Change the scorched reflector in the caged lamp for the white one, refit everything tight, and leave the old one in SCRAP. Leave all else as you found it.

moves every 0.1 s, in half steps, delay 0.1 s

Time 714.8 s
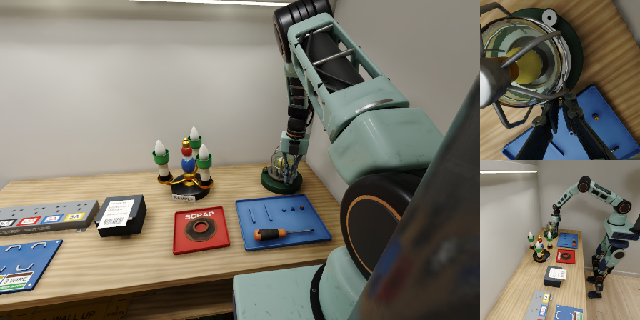C531 R549627433500600500598500478008e528500369

hold
R500504504
R503502503
hold
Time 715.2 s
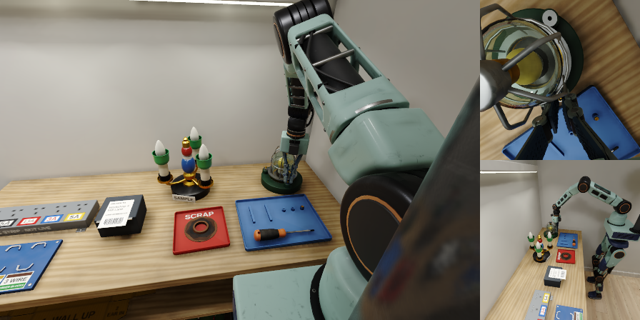C531 R549627433500600499598500478008e528501369

R505504502
R504504500
R504502498
R505502498
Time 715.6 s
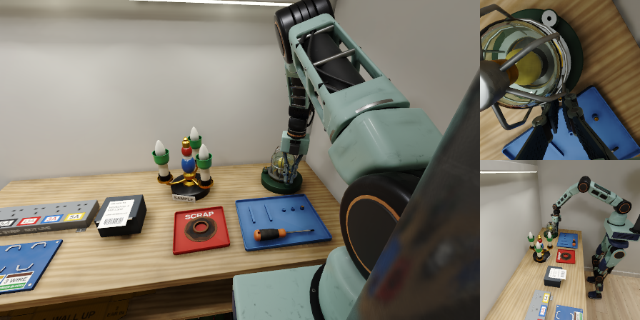C531 R550627433499600500598501478008e528500369

R505504498
R505504496
R504504494
R501504493
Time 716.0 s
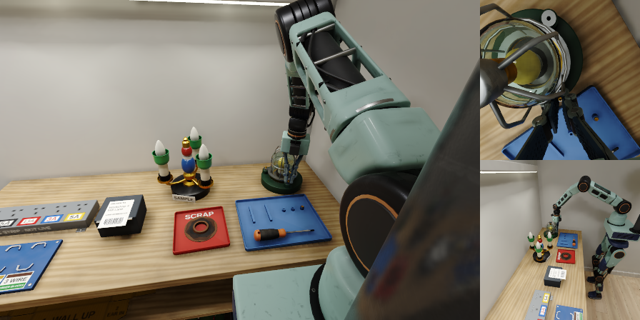C531 R550627433499600501598501478008e528500368

hold
R501504493
R499504494
R497504493
R496504495
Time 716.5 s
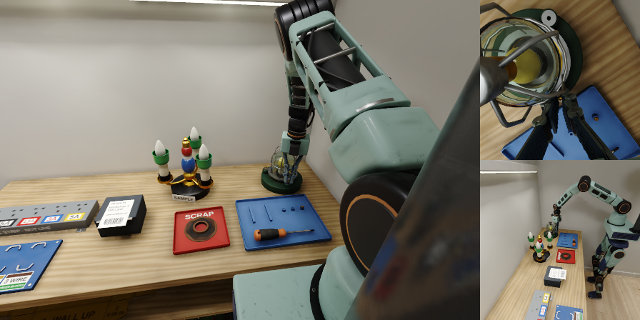C531 R549627432500600501598500478008e528499368

R494506496
hold
R493506499
R492504501
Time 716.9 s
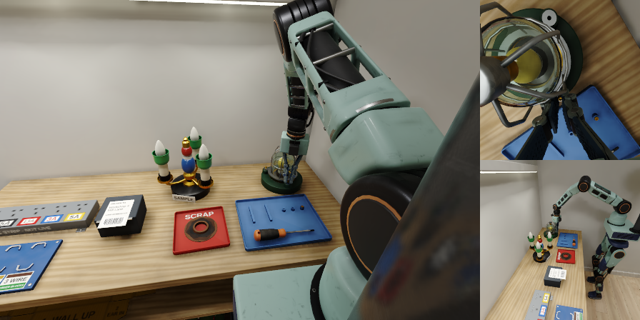C531 R549627432500600501598500478008e527500368

hold
R495504502
R494504505
R494504507
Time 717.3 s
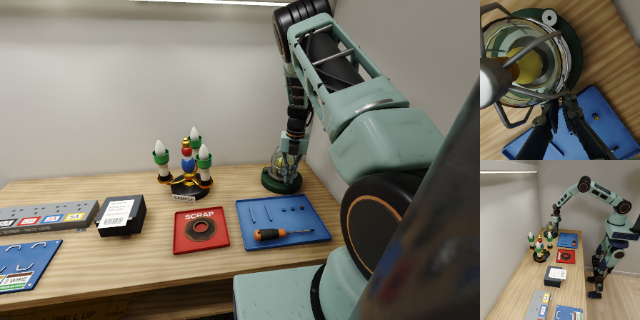C531 R549627433500600500598499478008e527501369

R496504506
R499504507
R500504504
R499502503
